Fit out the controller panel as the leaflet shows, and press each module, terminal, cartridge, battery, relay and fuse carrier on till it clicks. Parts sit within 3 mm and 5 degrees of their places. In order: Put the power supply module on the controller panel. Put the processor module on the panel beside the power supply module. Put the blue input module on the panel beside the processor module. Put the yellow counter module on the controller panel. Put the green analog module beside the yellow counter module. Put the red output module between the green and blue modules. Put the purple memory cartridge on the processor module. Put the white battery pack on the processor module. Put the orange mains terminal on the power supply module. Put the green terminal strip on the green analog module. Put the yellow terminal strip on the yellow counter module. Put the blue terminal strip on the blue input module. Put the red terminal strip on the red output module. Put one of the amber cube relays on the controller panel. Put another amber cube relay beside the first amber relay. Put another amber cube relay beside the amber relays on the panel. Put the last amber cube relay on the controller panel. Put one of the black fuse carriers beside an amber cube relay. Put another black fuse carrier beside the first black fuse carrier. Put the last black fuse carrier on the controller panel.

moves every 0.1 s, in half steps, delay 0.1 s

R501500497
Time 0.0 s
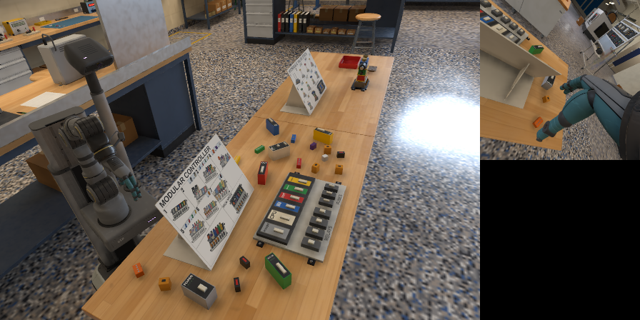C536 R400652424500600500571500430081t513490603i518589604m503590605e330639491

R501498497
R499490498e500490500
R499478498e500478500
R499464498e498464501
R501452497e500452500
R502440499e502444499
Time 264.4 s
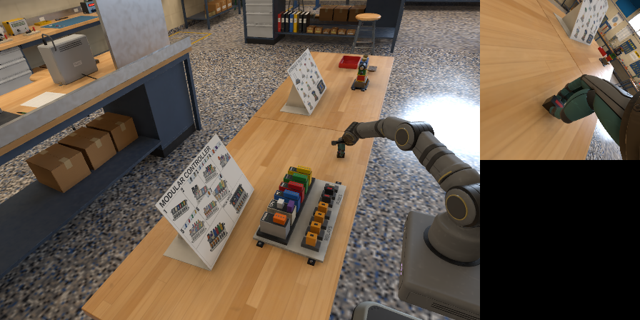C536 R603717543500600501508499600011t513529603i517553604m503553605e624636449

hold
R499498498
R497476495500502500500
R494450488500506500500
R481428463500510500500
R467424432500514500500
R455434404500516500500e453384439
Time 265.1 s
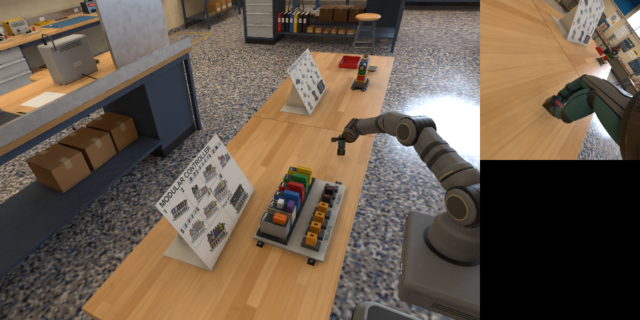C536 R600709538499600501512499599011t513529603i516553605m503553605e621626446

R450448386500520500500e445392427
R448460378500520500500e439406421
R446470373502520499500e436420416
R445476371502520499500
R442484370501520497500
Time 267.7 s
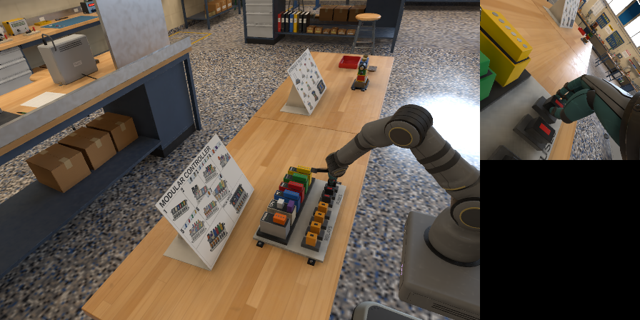C536 R577709483500600505540496591011t513529603i519552604m503553604e595604413

hold
hold
hold
R498508501
R500500500t502517493i499489496m500494498
R500498500t501506498i500496499m500498499
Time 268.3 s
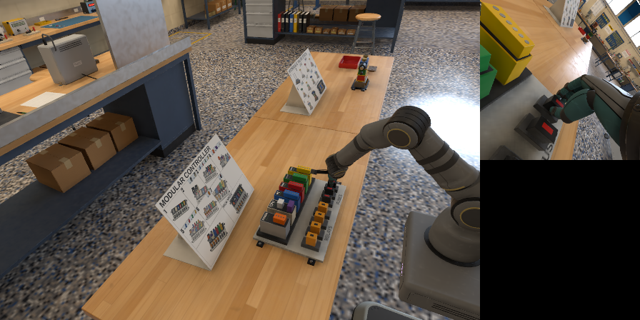C536 R577710483500600505540496591011t513529603i518553605m503553604e594604413

Rt500499500i500501500m500501500
Rt500499500i500501500
Rt500499500i500501500m500501500
hold
R500496500t500497500i500502500m500503500
R507476501500504500500t500488500i500509500m500510500
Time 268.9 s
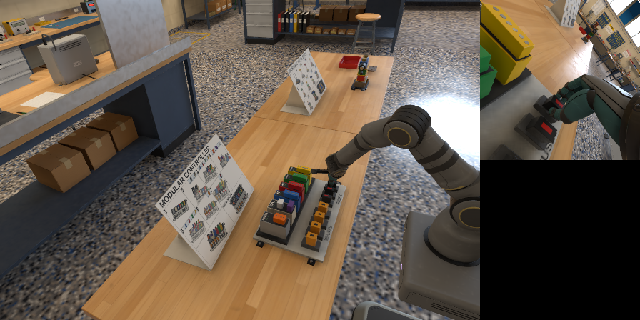C536 R577710483500600504540496592016t513527603i518556605m503556605e595604413

R523452502500508500500t500483501i500516500m500515500
R558438504500516500500t500480501i500518500m500517500
R598436506500526500500t500482500i499516500m500515500
R625442507500532500500t500488500i499508500m500509500
R640446509500536500500
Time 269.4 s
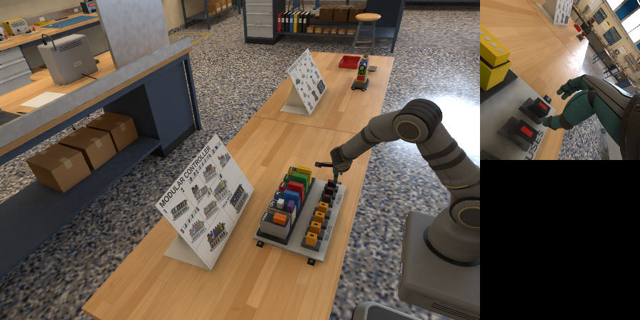C536 R586701484500600504548496588060t513504604i518577605m503576605e603597411

R646450508500538500500
R645452506500538500500
R647452505500538500500
R648454507499538498500
R648454507499538498500
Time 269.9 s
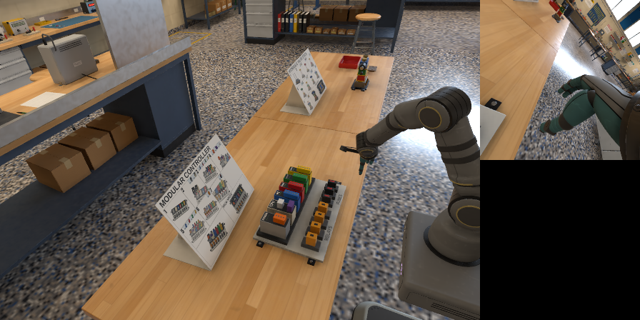C536 R611693486500600504566496575066t513500604i517578605m503578605e612591409

R648454507499540498500
R646452508500540500500
R646452508500538500500
R641454508500538500500
R637456508499536498500
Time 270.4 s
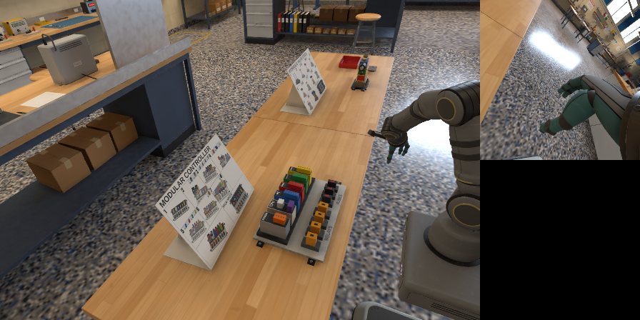C536 R642683488502600504584497554066t513500604i517578605m503578605e623587409

R620460506499532498500
R599466505499526498500
R567478504
hold
R514494502502504499500
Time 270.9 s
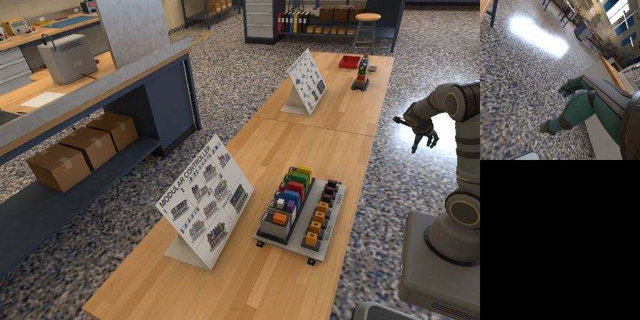C536 R662676489502600503593497537066t513500604i517578605m503578605e626587411

hold
hold
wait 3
R498500501
R496500502
hold
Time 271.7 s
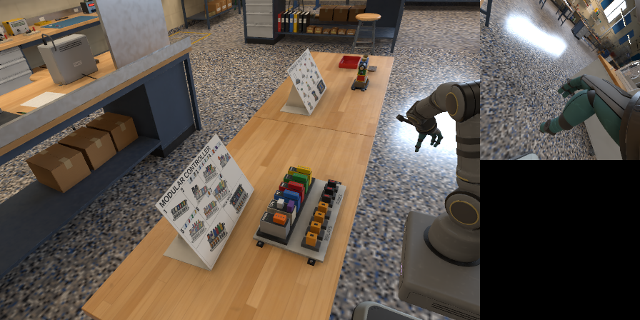C536 R664676489503600504593496536066t513500604i517578605m503578605e626587411

hold
hold
hold
hold
hold
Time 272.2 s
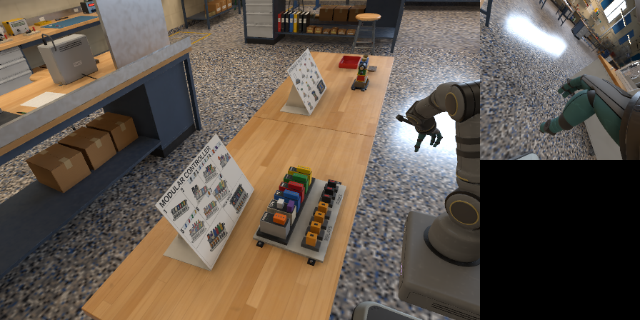C536 R663676489503600504593496536066t513500604i517578605m503578605e626587411

hold
hold
hold
hold
hold
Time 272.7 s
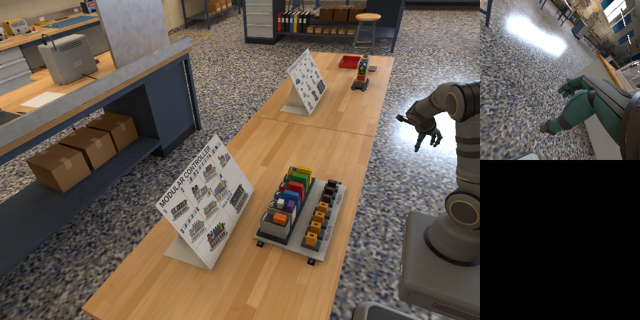C536 R663676489503600504593496536066t513500604i517578605m503578605e626587411

done
